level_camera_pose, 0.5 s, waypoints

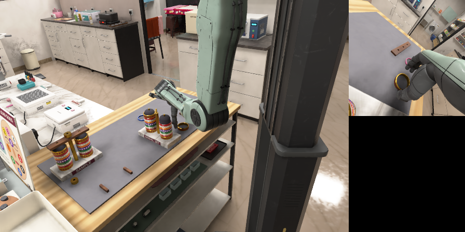R -8 672 1074, 1 100 0, 65 0 76, 77, tips 20 8 149, 28 104 150, 5 104 150, -16 104 146. Base. Camera 723, -4 51 86, 100 7 0
R498668519501600500565500576077t500500500i500500500m500500500r500500500 B500500500

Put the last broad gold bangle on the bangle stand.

R498670518500600500565499576075t500502500m500498500r500499500
